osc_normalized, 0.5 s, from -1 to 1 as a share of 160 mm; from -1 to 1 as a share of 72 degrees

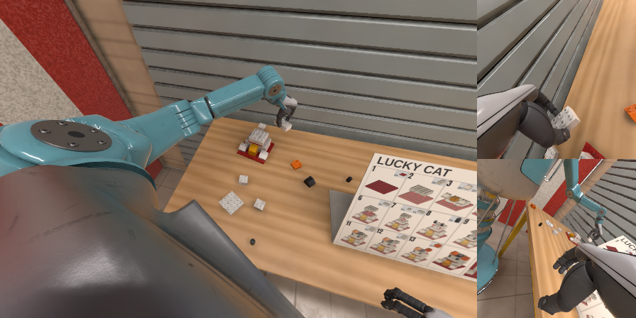R 343 -230 80, 3 17 -98, 17 97 17, 60, tips 15 10 125, 21 84 126, 4 85 125. L 633 309 132, 1 1 -100, -100 9 -1, 15, tips 15 -25 124, 15 -67 125, 7 -44 66. Base. Head 45 52. Camera 124 53 587, 43 44 -79, 71 -71 0

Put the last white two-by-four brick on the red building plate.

[0.000, 0.000, 0.000, 0.000, 0.000, 0.000, -0.24, 0.000, 0.000, 0.000, 0.000, 0.000, 0.000, 0.000, 0.000, 0.000, -0.315, 0.350, -0.076, 0.000, -0.001, 0.267, 0.99, 0.000, 0.000, 0.000, 0.000, 0.000, 0.000, 0.000, -0.007, -0.023, 0.000, 0.000, 0.000, 0.000, 0.000]
